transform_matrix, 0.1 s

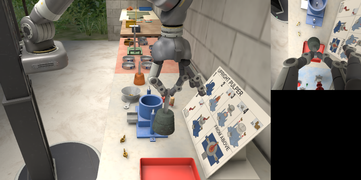R 411 -607 312, 4 0 -100, 96 -26 4, 3, tips 0 -16 175, 30 95 176, 0 10 178, -30 100 174. Camera 78 -1076 623, 36 80 -48, 91 -41 0
matrix: 0.264 0.964 0.041 0.411 0.964 -0.264 -0.005 -0.607 0.006 0.041 -0.999 0.312; gripper: 0.003; thumb: 0.000 -0.016 0.175; index: 0.030 0.095 0.176; middle: 0.000 0.010 0.178; ring: -0.030 0.100 0.174

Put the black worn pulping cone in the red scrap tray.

matrix: 0.241 0.970 0.042 0.400 0.970 -0.241 -0.016 -0.644 -0.006 0.044 -0.999 0.285; gripper: 0.000; thumb: 0.000 0.005 0.165; middle: 0.000 -0.025 0.157
